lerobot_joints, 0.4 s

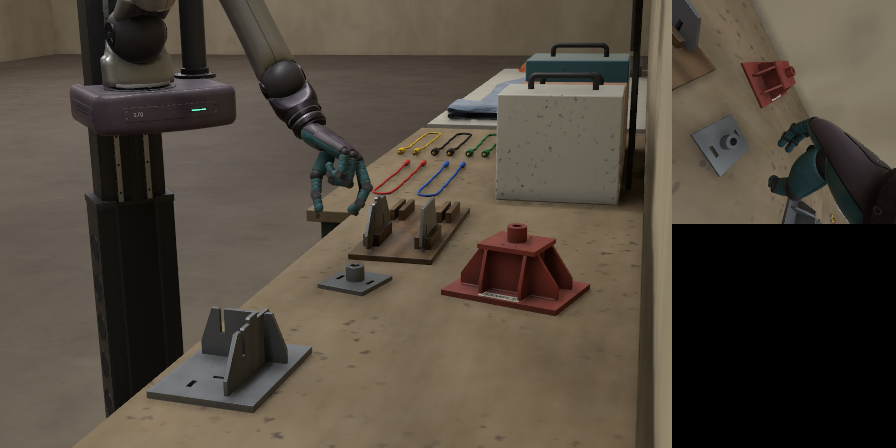R joints -9 47 18 112 29 -24 -70, 545 191 146, 30 -28 -91, 68 73 0, 44, tips 15 17 125, 24 76 126, 6 76 126, -10 40 66, -21 39 60. Torso joints 850. Base. Camera 1930 -482 521, -87 42 -26, 44 90 -2
{"j1.pos": -8.9, "j2.pos": 46.6, "j3.pos": 17.8, "j4.pos": 111.7, "j5.pos": 29.1, "j6.pos": -24.1, "j7.pos": -70.4, "grip.pos": 46, "thumb_x.pos": 14.9, "thumb_y.pos": 17.0, "thumb_z.pos": 124.6, "index_x.pos": 24.0, "index_y.pos": 76.4, "index_z.pos": 125.6, "middle_x.pos": 6.4, "middle_y.pos": 76.0, "middle_z.pos": 125.6, "ring_x.pos": -9.7, "ring_y.pos": 40.3, "ring_z.pos": 65.8, "little_x.pos": -20.9, "little_y.pos": 39.0, "little_z.pos": 59.5, "t1.pos": 850.3, "forward.pos": 0.0, "left.pos": 0.0, "turn_left.pos": 0.0}

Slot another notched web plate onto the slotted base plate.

{"j1.pos": -25.6, "j2.pos": 44.7, "j3.pos": 18.5, "j4.pos": 117.1, "j5.pos": 47.2, "j6.pos": -34.3, "j7.pos": -72.8, "grip.pos": 46, "thumb_x.pos": 14.9, "thumb_y.pos": 17.1, "thumb_z.pos": 124.6, "index_x.pos": 23.9, "index_y.pos": 76.5, "index_z.pos": 125.7, "middle_x.pos": 6.4, "middle_y.pos": 76.0, "middle_z.pos": 125.6, "ring_x.pos": -9.7, "ring_y.pos": 40.3, "ring_z.pos": 65.8, "little_x.pos": -20.7, "little_y.pos": 39.1, "little_z.pos": 59.7, "t1.pos": 850.7, "forward.pos": 0.1, "left.pos": -0.1, "turn_left.pos": 0.0}
